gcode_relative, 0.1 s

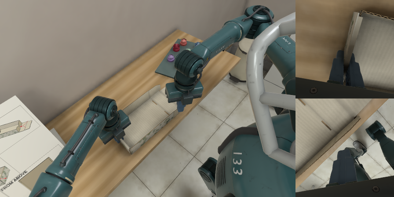R 353 -85 910, 1 7 -100, -56 -83 -7, 0. L 460 136 846, 1 0 -100, -6 -100 0, 6. Base. Camera 142 222 1477, 47 -37 -80, -70 -70 -9

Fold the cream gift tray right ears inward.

T1 G91 G1 X-1.8 Y-6.6 Z-1.4 A-0.8 B-0.2 C6.7 S0.0
T2 G91 G1 X0.0 Y0.0 Z0.0 A0.0 B0.0 C0.0 S0.0
